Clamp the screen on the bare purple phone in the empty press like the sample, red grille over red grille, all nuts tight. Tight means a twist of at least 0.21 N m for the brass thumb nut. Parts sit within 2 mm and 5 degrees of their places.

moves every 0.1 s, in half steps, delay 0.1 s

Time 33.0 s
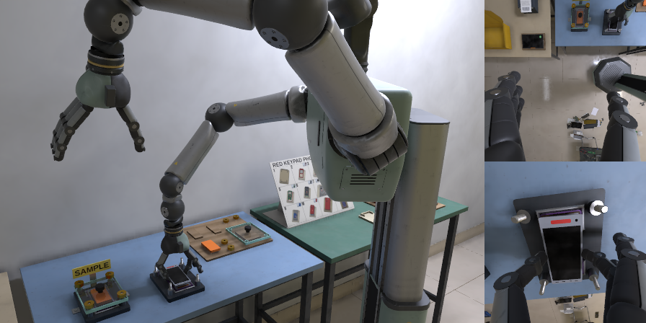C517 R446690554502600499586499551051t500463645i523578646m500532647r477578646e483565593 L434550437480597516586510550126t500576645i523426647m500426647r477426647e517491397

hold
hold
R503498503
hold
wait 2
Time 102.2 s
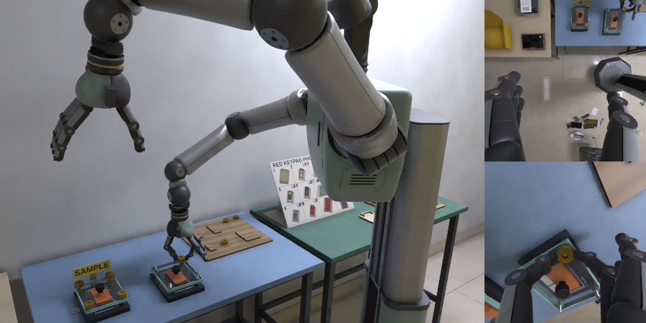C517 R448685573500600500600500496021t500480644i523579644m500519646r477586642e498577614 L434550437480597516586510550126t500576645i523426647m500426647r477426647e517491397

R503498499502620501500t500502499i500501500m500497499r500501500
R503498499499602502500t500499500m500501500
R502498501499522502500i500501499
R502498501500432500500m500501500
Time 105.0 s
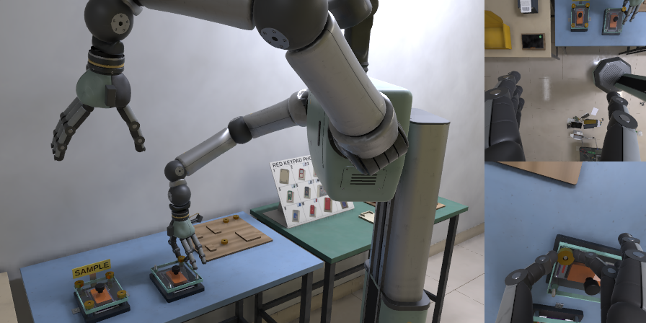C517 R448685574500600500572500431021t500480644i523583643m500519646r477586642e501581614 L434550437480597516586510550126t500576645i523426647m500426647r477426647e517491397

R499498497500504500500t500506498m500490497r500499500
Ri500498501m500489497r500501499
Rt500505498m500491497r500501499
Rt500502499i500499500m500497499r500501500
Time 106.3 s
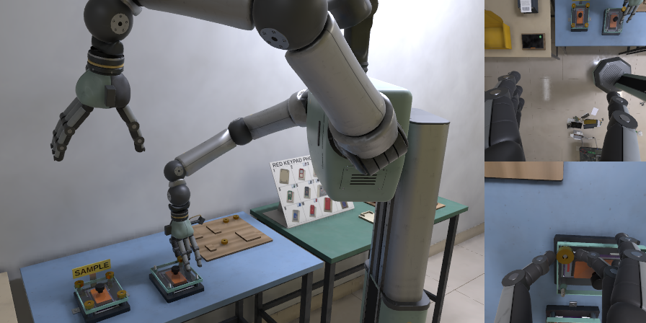C517 R447685573500600500564500423030t500475645i523580644m500523646r477582644e501582614 L434550437480597516586510550126t500576645i523426647m500426647r477426647e517491397

R503496499500458500500i500517489r500512492e489486496
R501494496500418500500i500512492m500501500r500517487
R499494497500398500500i500509492r500511491
R501498498500404500500t500501500i500506495m500499500r500509492
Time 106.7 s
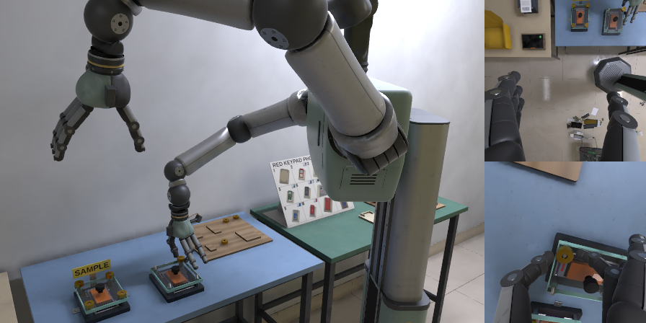C517 R447685573500600500585500447033t500474645i523596634m500524646r477594637e499579614 L434550437480597516586510550126t500576645i523426647m500426647r477426647e517491397

R502498501500440500500t500505500m500495500
R504498501500478500500
Rm500495500
Rt500504500m500496500
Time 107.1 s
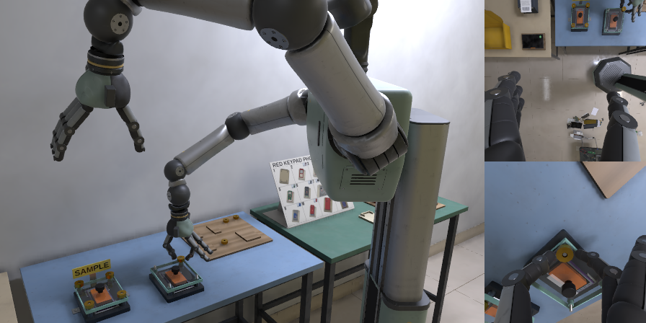C517 R447685573500600500600500490027t500476645i523602630m500522646r477598633e498577614 L434550437480597516586510550126t500576645i523426647m500426647r477426647e517491397

Rt500503499m500496499r500504497
Rt500505498i500497502m500492497r500501499
Rt500508497i500493505m500488495r500497502
Ri500493505m500489496r500493505
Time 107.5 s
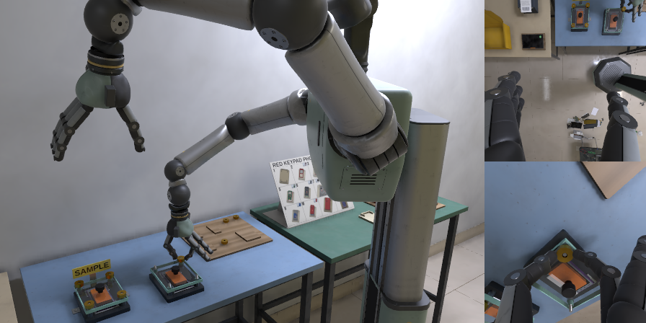C517 R447685573500600500600500490022t500479644i523600631m500518646r477600632e498577614 L434550437480597516586510550126t500576645i523426647m500426647r477426647e517491397

Rt500508498i500494505m500488497r500494505
Ri500493505r500493505
Ri500493504m500489496r500493504
Ri500493504r500494504
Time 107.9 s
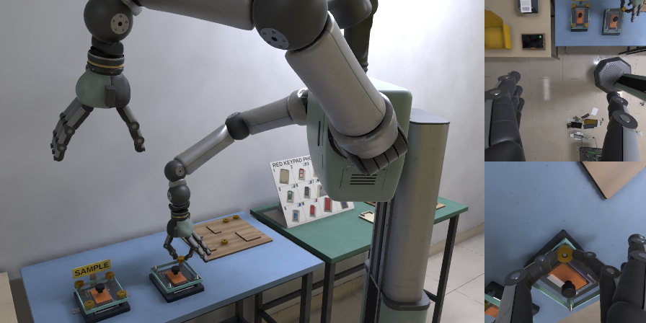C517 R447685573500600500599500490021t500479644i523592637m500518646r477592638e498577614 L434550437480597516586510550126t500576645i523426647m500426647r477426647e517491397

Rt500510497i500493504m500485494r500494504
Rt500519492m500473487r500494503
Rt500525488i500495503m500464479r500497502
R503500499500504500500t500525488i500494503m500464479r500498501
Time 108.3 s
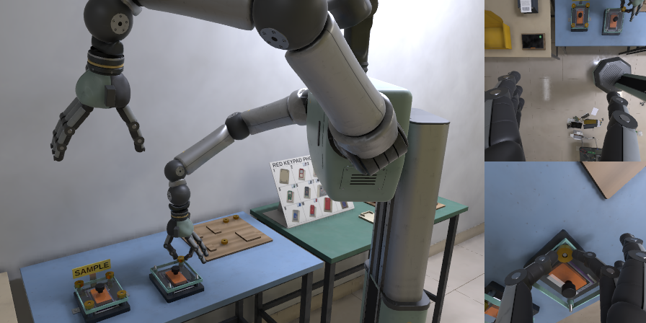C517 R447685573500600500599500490020t500480644i523585642m500517646r477584642e498577614 L434550437480597516586510550126t500576645i523426647m500426647r477426647e517491397

R503502499500508500500t500526488m500463479r500497501
R503504499500508500500i500496502r500498501
R503506499500510500500i500497501r500497501
R503506499500518500500i500498501r500497501
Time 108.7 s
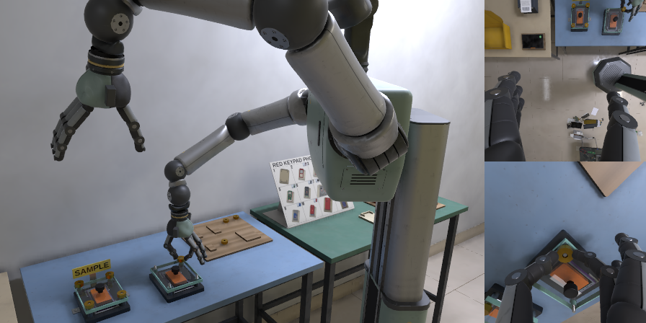C517 R447685573499600500599501485019t500481644i523580644m500517646r477582643e498577613 L434550437480597516586510550126t500576645i523426647m500426647r477426647e517491397

R503506499500526500500
R503506499498530499500
R502504501498532499500
R504504501500532500500
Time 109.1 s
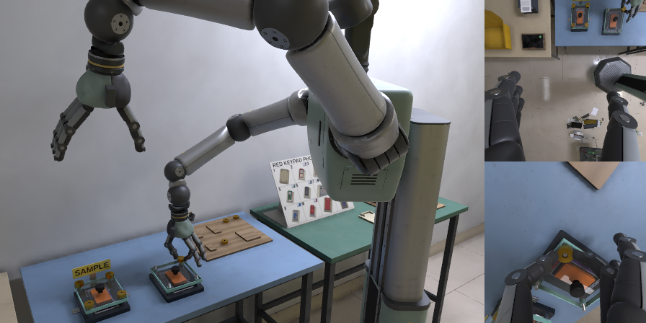C517 R447685573500600500595500467019t500481644i523578645m500518646r477579645e499578613 L434550437480597516586510550126t500576645i523426647m500426647r477426647e517491397

R504506501500532500500
R504506500500532500500
R502504501500530500500
R502504501500520500500
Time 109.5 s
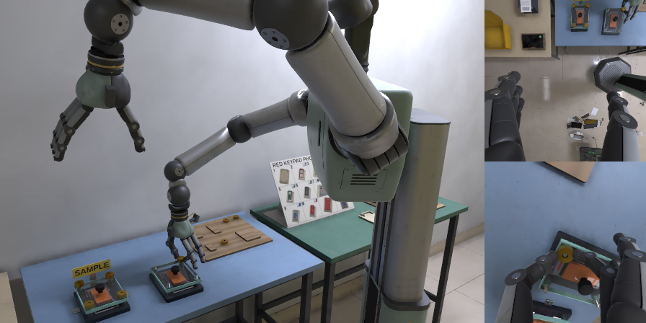C517 R447685573500600500585500448019t500481644i523578645m500518646r477578645e499580614 L434550437480597516586510550126t500576645i523426647m500426647r477426647e517491397

hold
hold
R502500501t500519492m500470486r500499500
R502496501t500507498m500489497r500499500
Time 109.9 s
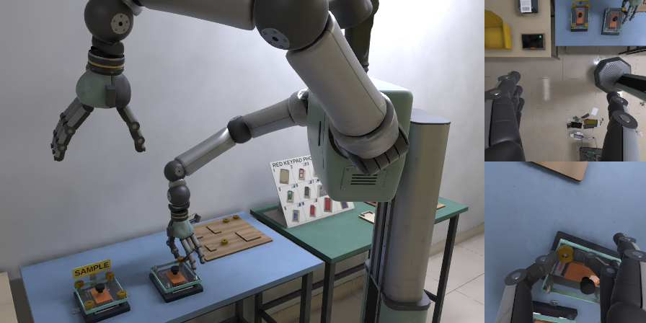C517 R447685573500600500583500444019t500481644i523578645m500518646r477578645e500580613 L434550437480597516586510550126t500576645i523426647m500426647r477426647e517491397

R502496501t500499500m500499500r500501500
Rm500500499r500501500
Rt500499500m500500499
Rt500499500
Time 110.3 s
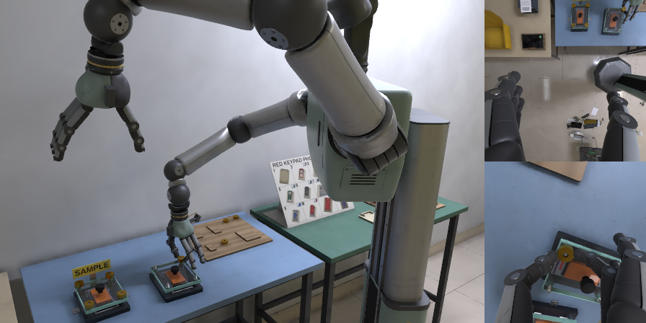C517 R447685573500600500582500443024t500479644i523578645m500520647r477579645e500580614 L434550437480597516586510550126t500576645i523426647m500426647r477426647e517491397

Rt500497500m500501500
Rt500494500i500508496m500504500r500508496
Rt500493500i500516491m500505500r500514492
Rt500496500i500517490r500514492
Ri500516490m500502500r500513491
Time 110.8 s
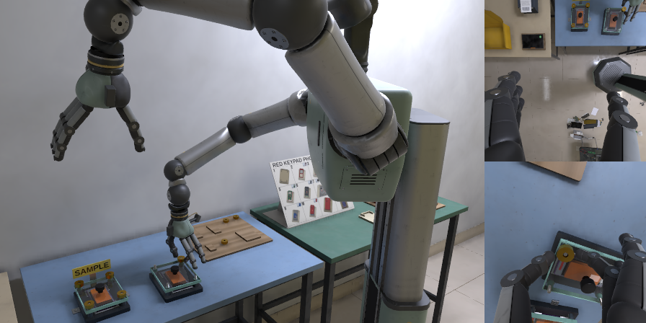C517 R447685573500600500582500443033t500474644i523588640m500524646r477588640e500580614 L434550437480597516586510550126t500576645i523426647m500426647r477426647e517491397

Ri500510492r500511492
Ri500507494r500509493
hold
Ri500503498
